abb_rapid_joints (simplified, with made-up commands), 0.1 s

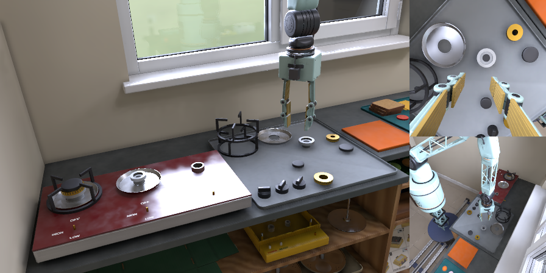R joints 83 55 123 8 1 50, 107 -613 886, 0 0 -100, -63 78 0, 60. Torso joints 333. Base. Camera 749 416 1409, -25 -87 -43, -95 31 -7
MoveAbsJ [82.9,55.4,123.1,7.6,1.4,50.4], v10, fine, tool0;
g_MoveTo 60.4;
Set_torso [332.9];
Set_base [0.0,0.0,0.0];

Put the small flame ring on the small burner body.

MoveAbsJ [88.3,55.7,123.0,8.5,1.2,49.3], v400, fine, tool0;
Set_base [0.1,0.0,0.0];
